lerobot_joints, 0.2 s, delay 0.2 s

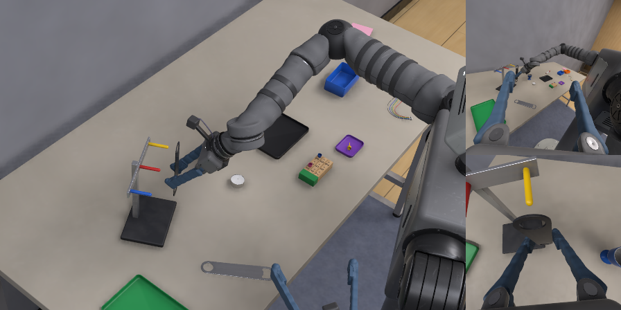R joints 92 32 -113 103 -155 65 67, 658 -104 906, 65 10 -75, 15 -99 -1, 38. L joints -6 31 67 144 -79 108 -51, 245 278 1208, 43 -90 -7, -90 -43 3, 124. Camera 220 1059 2233, 17 -69 -71, -94 -32 8
{"right_j1.pos": 92.2, "right_j2.pos": 32.1, "right_j3.pos": -112.6, "right_j4.pos": 102.8, "right_j5.pos": -155.2, "right_j6.pos": 65.3, "right_j7.pos": 66.6, "right_grip.pos": 31, "left_j1.pos": -5.9, "left_j2.pos": 30.9, "left_j3.pos": 67.5, "left_j4.pos": 143.7, "left_j5.pos": -78.8, "left_j6.pos": 107.7, "left_j7.pos": -51.1, "left_grip.pos": 100}

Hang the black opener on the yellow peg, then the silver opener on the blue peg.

{"right_j1.pos": 91.5, "right_j2.pos": 29.8, "right_j3.pos": -111.8, "right_j4.pos": 97.4, "right_j5.pos": -153.0, "right_j6.pos": 63.3, "right_j7.pos": 64.2, "right_grip.pos": 22, "left_j1.pos": -5.9, "left_j2.pos": 30.9, "left_j3.pos": 67.5, "left_j4.pos": 143.7, "left_j5.pos": -78.8, "left_j6.pos": 107.7, "left_j7.pos": -51.0, "left_grip.pos": 100}
